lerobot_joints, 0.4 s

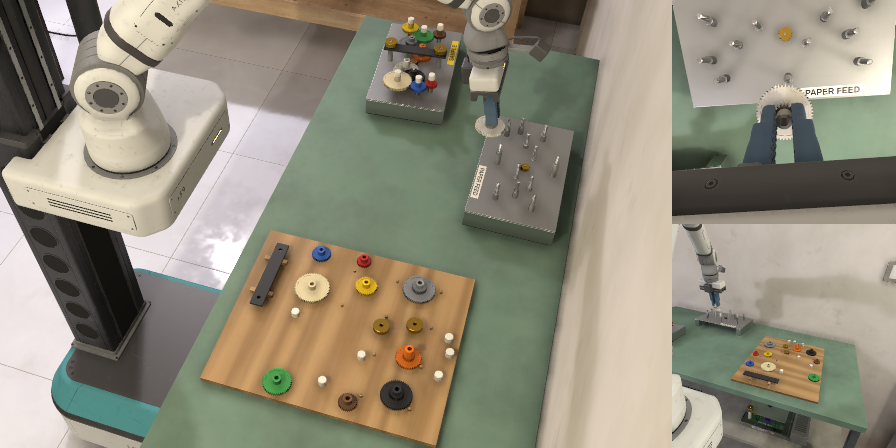R joints -23 39 87 -6 43 26, 664 232 997, 21 0 -98, 1 -100 0, 12. Torso joints 545. Base. Camera 714 -822 1893, -20 62 -76, 95 31 0
{"j1.pos": -22.5, "j2.pos": 39.0, "j3.pos": 86.8, "j4.pos": -6.4, "j5.pos": 43.1, "j6.pos": 26.3, "grip.pos": 11, "t1.pos": 544.5, "forward.pos": 0.0, "left.pos": 0.0, "turn_left.pos": 0.0}

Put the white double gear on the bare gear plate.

{"j1.pos": -22.1, "j2.pos": 47.1, "j3.pos": 73.3, "j4.pos": -5.9, "j5.pos": 48.4, "j6.pos": 25.5, "grip.pos": 0, "t1.pos": 544.5, "forward.pos": 0.0, "left.pos": 0.0, "turn_left.pos": 0.0}
